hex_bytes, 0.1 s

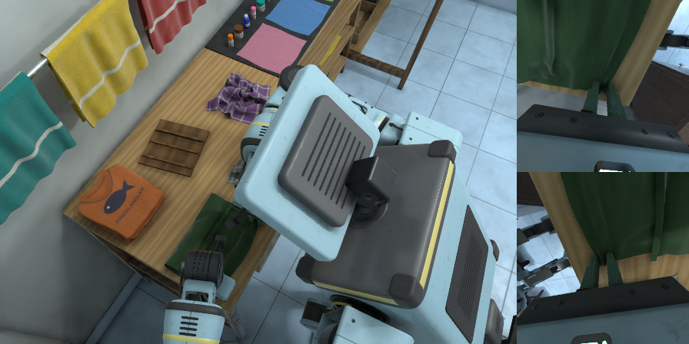R -21 997 394, 0 100 0, -88 0 47, 15. L -127 998 207, -1 100 1, 88 1 -48, 15. Base. Camera 1811, -1 88 48, 100 2 0

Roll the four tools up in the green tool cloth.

8038138007FD804815E3E7FE7F780080280E801E34800800800
